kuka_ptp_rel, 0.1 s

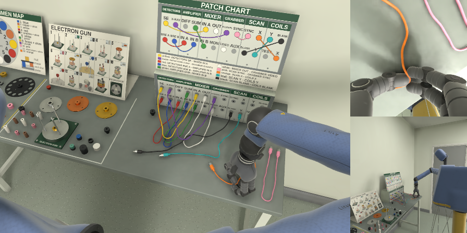R joints 101 61 -124 120 -66 -5 -78, 581 -381 859, -4 4 -100, -71 -71 0, 0, tips 0 -10 159, 15 6 161, -15 6 160. Torso joints 753. Base. Camera 24 -310 1843, 63 19 -75, 29 -96 0

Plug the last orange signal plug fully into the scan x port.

GRIP(0.5)
SET_thumb({thumb_x 0.0, thumb_y -6.2, thumb_z 1.2})
SET_index({index_x 0.0, index_y 7.0, index_z 2.0})
SET_middle({middle_x 0.0, middle_y 7.1, middle_z 2.2})
